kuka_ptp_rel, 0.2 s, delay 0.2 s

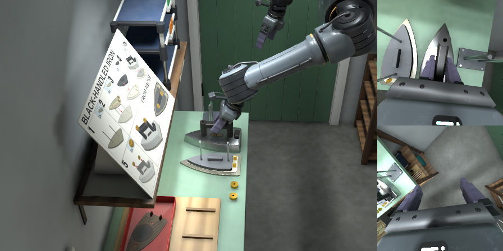R joints 0 100 -48 142 -31 -37 -33, 245 -370 1021, 27 0 -96, -47 -87 -13, 94. L joints 66 10 -117 90 -48 -53 -19, 433 10 883, 50 -2 -87, -3 -100 0, 27. Torso joints 672. Base. Camera 325 1468 2178, 11 -74 -66, -99 -9 -6

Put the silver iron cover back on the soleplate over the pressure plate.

R: PTP_REL {A1 0.03, A2 -0.06, A3 0.08, A4 -0.03, A5 -0.11, A6 0.01, A7 0.05}
L: PTP_REL {A1 0.49, A2 0.64, A3 1.50, A4 1.59, A5 -2.53, A6 -0.41, A7 1.18}
L: GRIP(0.0)
